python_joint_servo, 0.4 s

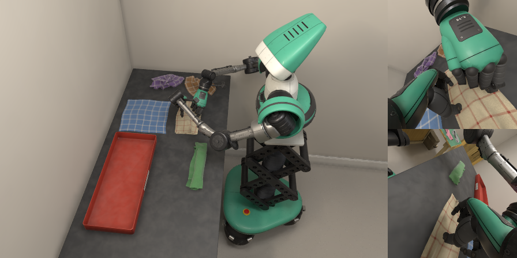R joints 30 45 -35 119 68 -68 -51, 431 -94 892, 31 1 -95, -1 100 1, 32, tips 15 14 124, 15 79 126, 7 43 74, -10 40 66, -21 39 60. L joints 56 3 -46 68 63 -79 -46, 513 -94 893, 0 1 -100, 0 100 1, 32, tips 15 -14 124, 15 -79 125, 6 -43 74, -10 -40 66, -21 -39 60. Torso joints 276. Base. Camera 272 1253 2229, 9 -67 -74, -99 -13 0
right.servo_j([0.515, 0.788, -0.613, 2.071, 1.189, -1.187, -0.888])
right.gripper.move(0.032)
right.move_thumb(0.015, 0.014, 0.124)
right.move_index(0.015, 0.079, 0.126)
right.move_middle(0.007, 0.043, 0.074)
right.move_ring(-0.010, 0.040, 0.066)
right.move_little(-0.021, 0.039, 0.060)
left.servo_j([0.983, 0.046, -0.801, 1.193, 1.107, -1.385, -0.811])
left.gripper.move(0.032)
left.move_thumb(0.015, -0.014, 0.124)
left.move_index(0.015, -0.079, 0.125)
left.move_middle(0.006, -0.043, 0.074)
left.move_ring(-0.010, -0.040, 0.066)
left.move_little(-0.021, -0.039, 0.060)
torso.move(0.276)
base.move(0.000, 0.000, 0.000)

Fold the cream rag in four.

right.servo_j([0.495, 0.782, -0.627, 2.050, 1.172, -1.158, -0.908])
right.move_thumb(0.015, 0.015, 0.124)
right.move_ring(-0.010, 0.041, 0.065)
right.move_little(-0.021, 0.039, 0.059)
left.servo_j([0.966, 0.041, -0.808, 1.173, 1.099, -1.359, -0.831])
